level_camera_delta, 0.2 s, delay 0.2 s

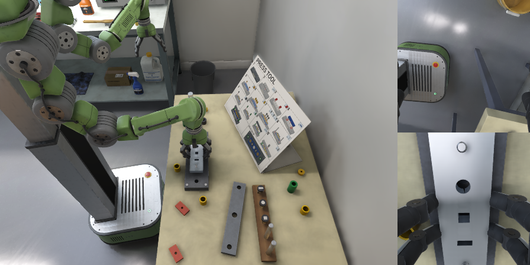R -54 867 609, 0 100 -1, 100 0 -2, 45, tips 18 -30 146, 18 31 146, -18 31 146, -18 -30 146. L -295 766 1208, 0 100 0, 97 0 24, 126, tips 18 74 147, 18 -74 147, -18 -74 147, -18 74 147. Base. Camera 927, -4 77 64, 100 5 0

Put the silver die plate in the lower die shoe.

R500516500500500500485t500533486i500454477m500454478r500545478 L500500500 B500500500
